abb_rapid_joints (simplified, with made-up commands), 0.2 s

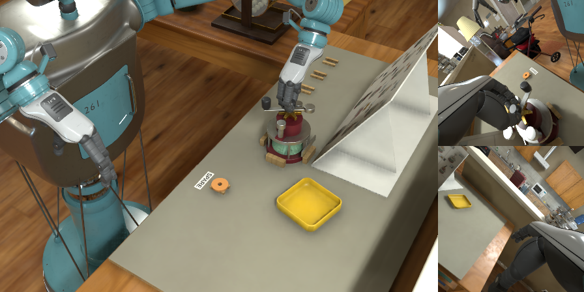R joints 141 69 -82 118 -85 98 -130, 433 -305 316, 0 0 -100, 100 0 0, 96, tips 15 -12 123, 21 106 124, 4 106 125. L joints 116 42 -96 74 129 -76 -58, 568 197 164, 0 2 -100, -4 100 2, 17, tips 15 -31 124, 24 -62 126, 6 -62 125. Torso joints 222. Base. Camera 993 -702 944, -42 60 -68, 83 55 -3
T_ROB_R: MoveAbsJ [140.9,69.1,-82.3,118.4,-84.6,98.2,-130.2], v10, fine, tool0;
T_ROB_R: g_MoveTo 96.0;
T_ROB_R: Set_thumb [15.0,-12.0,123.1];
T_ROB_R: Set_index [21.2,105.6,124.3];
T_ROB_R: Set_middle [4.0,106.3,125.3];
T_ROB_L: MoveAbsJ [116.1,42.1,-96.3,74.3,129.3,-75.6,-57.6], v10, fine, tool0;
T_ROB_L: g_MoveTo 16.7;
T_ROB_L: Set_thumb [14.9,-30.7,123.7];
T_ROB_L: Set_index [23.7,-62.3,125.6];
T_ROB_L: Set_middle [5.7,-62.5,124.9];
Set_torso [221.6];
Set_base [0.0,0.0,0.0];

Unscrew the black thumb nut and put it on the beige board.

T_ROB_R: MoveAbsJ [140.8,69.2,-82.4,118.6,-84.8,98.1,-130.2], v10, fine, tool0;
T_ROB_L: MoveAbsJ [123.3,49.0,-104.6,90.3,118.7,-57.8,-24.8], v400, fine, tool0;
T_ROB_L: g_MoveTo 1.9;
T_ROB_L: Set_thumb [17.3,-48.4,117.6];
T_ROB_L: Set_index [21.8,-51.4,122.3];
T_ROB_L: Set_middle [5.5,-53.6,121.2];
Set_torso [222.8];
Set_base [-0.1,0.1,0.0];
